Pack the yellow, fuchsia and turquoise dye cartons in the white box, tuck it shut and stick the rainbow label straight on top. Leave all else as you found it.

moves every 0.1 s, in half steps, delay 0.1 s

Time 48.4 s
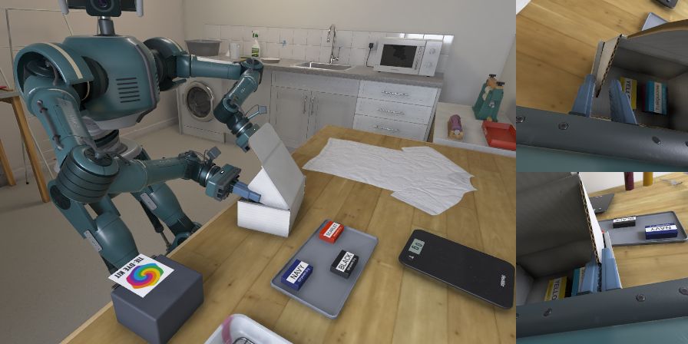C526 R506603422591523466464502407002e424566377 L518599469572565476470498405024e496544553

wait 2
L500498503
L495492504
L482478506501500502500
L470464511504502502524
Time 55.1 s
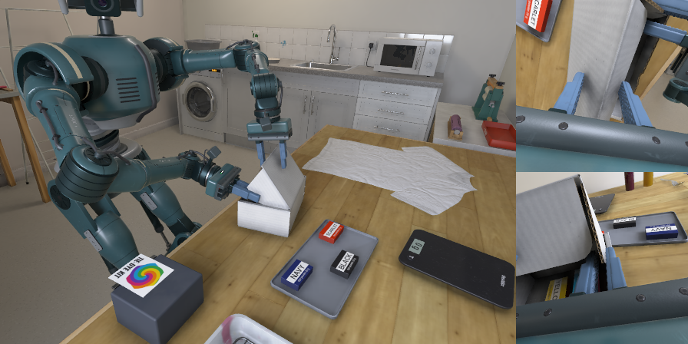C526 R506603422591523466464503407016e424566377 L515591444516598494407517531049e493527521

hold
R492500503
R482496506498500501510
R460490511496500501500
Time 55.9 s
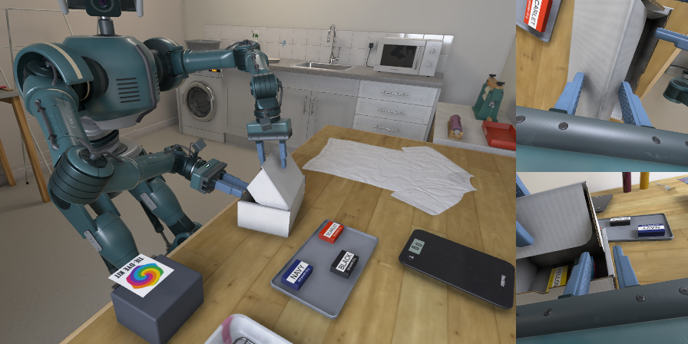C526 R494599425591523465465495407030e422566375 L515591444517598493407519531048e494527521

R440496468467498513500e474484477 L486524501492500473500
R444502460465498514500e469482473 L481530502490500467500
R445506459464496513500e458490472 L482534504490500467500
R445506459464496513500e441504473 L484534502489502470500
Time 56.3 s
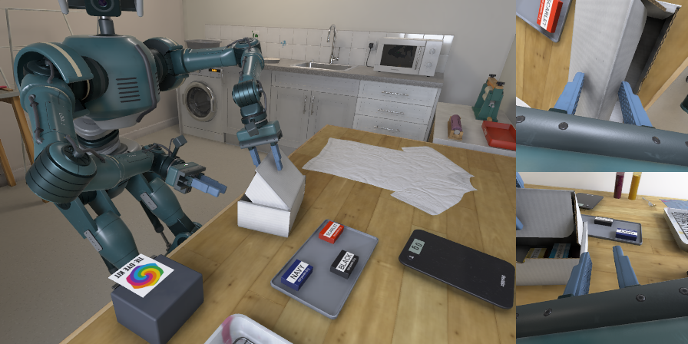C526 R480598418589522461469470410030e416562370 L513595445537592488412538529048e494525524

R445508459467498513500e429512474 L484532502490502475504
R447508458466498511500e423512476 L484526502494500489500
R448506457465498510500e422506477 L483518501501500507510
R447506455464498513500e425496482 L484508502506502521500
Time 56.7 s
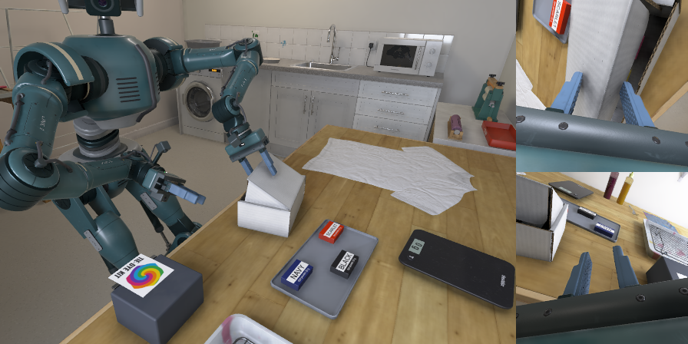C526 R467600409588520458475444421030e402564364 L510601446553583483421556526053e494526523

R448506457464498513500e424488481 L484502502509502531507
R447504455465498510500e422484485 L484502502511500537500
R449502454465498510500e422478487 L487502503514500537508
R450502453465498510500 L484506502514502537500
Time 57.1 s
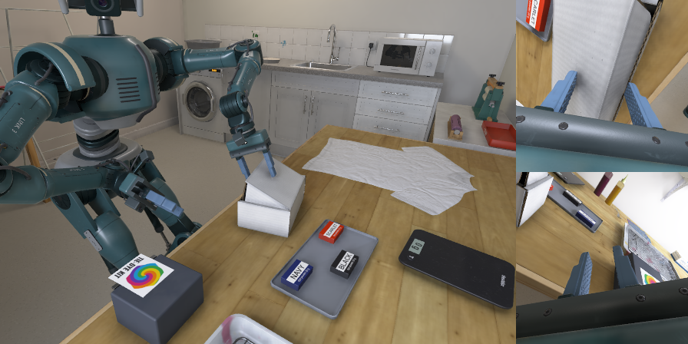C526 R456601400588516454482423439030e385561360 L507601446535593488412537529067e494527524

R453500450465498510500 L485508504511500537500
R455498449465498510500 L482516504510500533500
R455496449465500510500 L484522505509500528500
R455494449465500510500 L487528503507500522500
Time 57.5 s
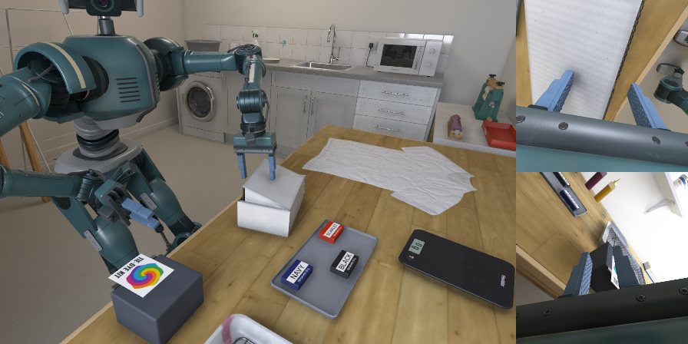C526 R445601389587510452489408462030e370554359 L505602447511599496406511531075e494531522

R459492448465500510500 L491530502505500514500
R461490447466500509500 L491528502
R462490448469500509500 L494524502
R469494461478500507500 L496516501
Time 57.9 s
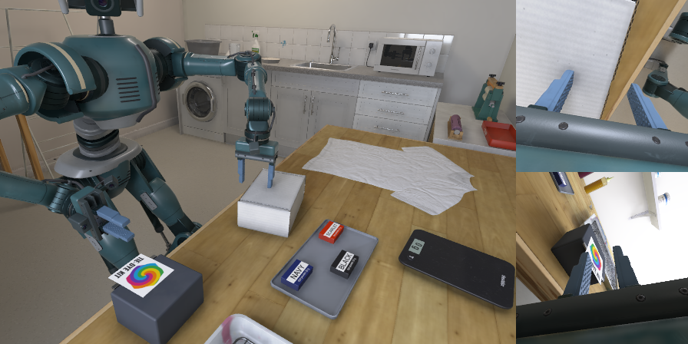C526 R436599377587503451496401487030e357545360 L503607448501600500405501531075e494536521

R480496475485500504500
R492498486
hold
hold
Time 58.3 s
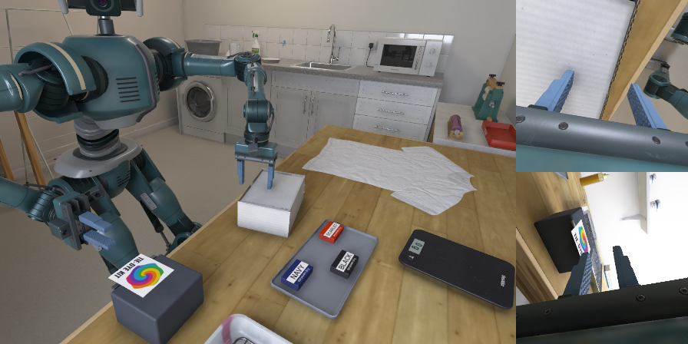C526 R431598371587500451500400500030e352540362 L503608448502600499405502531075e494536521

hold
hold
R507516492 L500498500
R513532485 L509482498501502504460
R523546477 L535460490500502503460
